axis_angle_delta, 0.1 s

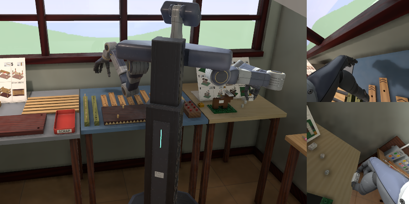R 489 -408 106, 0 0 -100, 37 -93 0, 15, tips 16 26 124, 17 66 125, 7 45 63, -10 41 57, -22 41 51. L 433 580 167, 0 0 -100, -50 -87 0, 96, tips 15 12 123, 21 -106 124, 4 -106 125, -13 -107 122, -28 -104 102. Base. Camera -1363 -300 804, 88 25 -39, 29 -96 3

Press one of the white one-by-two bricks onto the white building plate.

right position: 1.2 3.7 2.7; rotation: 0.16 0.46 0.87 1.1; gripper: 0.0; thumb: 0.2 2.0 -0.6; index: 0.2 -1.9 -0.6; middle: 0.0 0.0 0.0; ring: 0.0 0.2 -0.1; little: 0.0 0.1 -0.1
left position: 0.0 0.0 0.0
base: 0.0 0.0 0.0
